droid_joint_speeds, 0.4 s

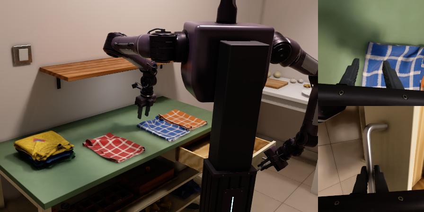R joints 22 68 -121 85 43 5 -30, 216 -343 695, 53 38 -76, 62 44 65, 12. L joints 84 33 -114 81 -58 -12 -6, 555 207 864, 19 8 -98, 57 -82 5, 44. Torso joints 812. Base. Camera -1062 485 1492, 92 -21 -33, -21 -98 4

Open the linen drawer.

[0.01, 0.00, 0.01, 0.02, -0.02, -0.02, 0.00, 0.71, 0.00, 0.00, 0.00, 0.00, 0.00, 0.00, 0.00, 0.60, 0.000, 0.000, 0.000, 0.000]
